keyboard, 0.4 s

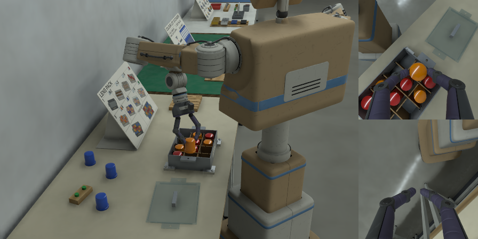R 487 837 1706, -1 100 0, -95 -1 -31, 8, tips 0 -13 146, 0 12 146. L 10 807 1386, 19 89 -42, -86 -5 -51, 37, tips 0 27 146, 0 -27 146. Base. Camera 933, -2 46 89, 100 4 0

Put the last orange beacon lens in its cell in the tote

L> f14 s1 i1 x15
